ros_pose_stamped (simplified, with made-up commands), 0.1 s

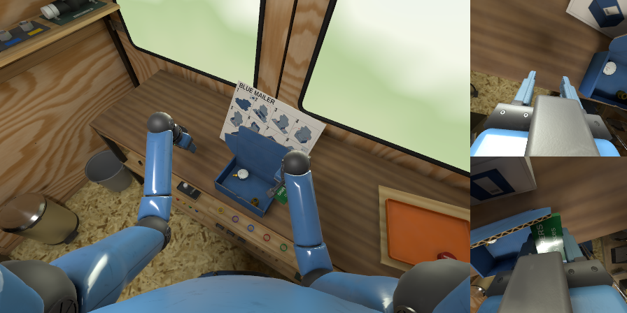R 445 -192 126, 10 -9 -99, -66 -75 1, 51. L 618 194 164, 31 -15 -94, -42 -91 0, 50. Base. Head 0 56. Camera 102 0 860, 56 0 -83, 0 -100 0
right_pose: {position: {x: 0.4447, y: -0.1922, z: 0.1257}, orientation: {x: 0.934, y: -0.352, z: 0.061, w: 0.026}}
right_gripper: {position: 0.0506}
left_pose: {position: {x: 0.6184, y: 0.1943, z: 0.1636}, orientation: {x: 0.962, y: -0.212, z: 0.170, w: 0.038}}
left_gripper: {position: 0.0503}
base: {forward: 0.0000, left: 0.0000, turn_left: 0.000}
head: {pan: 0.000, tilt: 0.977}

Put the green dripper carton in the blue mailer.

right_pose: {position: {x: 0.4818, y: -0.1423, z: 0.1184}, orientation: {x: 0.946, y: -0.315, z: 0.066, w: 0.022}}
right_gripper: {position: 0.0382}
left_pose: {position: {x: 0.6181, y: 0.1943, z: 0.1637}, orientation: {x: 0.962, y: -0.212, z: 0.171, w: 0.039}}
base: {forward: 0.0001, left: 0.0000, turn_left: 0.000}
